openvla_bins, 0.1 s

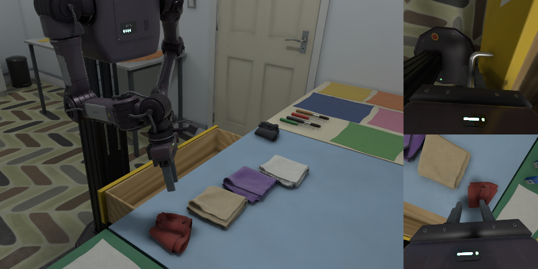R -80 129 890, 17 94 30, -7 31 -95, 42. L -146 100 1439, 9 92 37, 79 16 -59, 14. Base. Camera 1425, 2 -90 -45

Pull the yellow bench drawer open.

128 128 128 128 128 128 97 125 127 131 129 127 130 31 128 128 128
